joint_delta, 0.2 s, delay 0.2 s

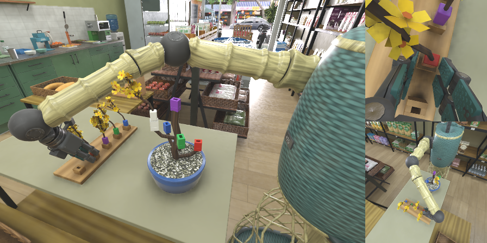R joints 101 -2 60 59 103 97 149, 863 66 924, -7 -49 -87, -100 8 4, 34. Torso joints 644. Base. Camera 397 451 1375, 21 -82 -53, -97 -25 0

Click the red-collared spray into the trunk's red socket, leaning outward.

R500501498503498498503500 B500500500
